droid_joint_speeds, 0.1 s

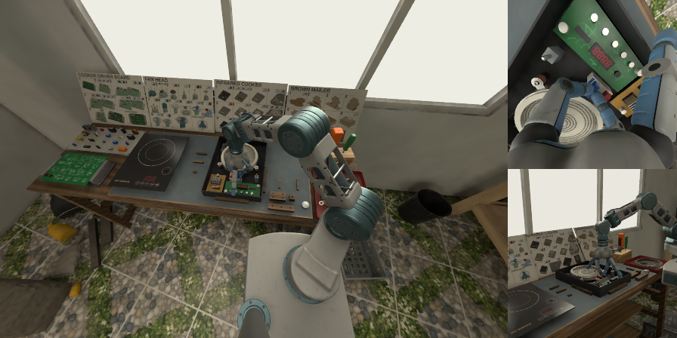R joints 36 -87 44 83 -6 55 -31, 462 266 74, -6 1 -100, 7 100 1, 2, tips 0 -10 156, 120 0 142, 0 11 156, -119 0 142. Torso joints 581. Base. Head 3 55. Camera 10 166 762, 57 3 -82, 5 -100 0

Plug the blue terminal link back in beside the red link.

[-0.02, 0.00, 0.00, -0.01, 0.00, 0.01, 0.01, 1.00, 0.000, 0.000, 0.000, 0.027, 0.000, -0.017, 0.000, 0.000, 0.000, 0.008, 0.000, 0.011, -0.001, 0.000, 0.000, 0.00, 0.00, 0.00]
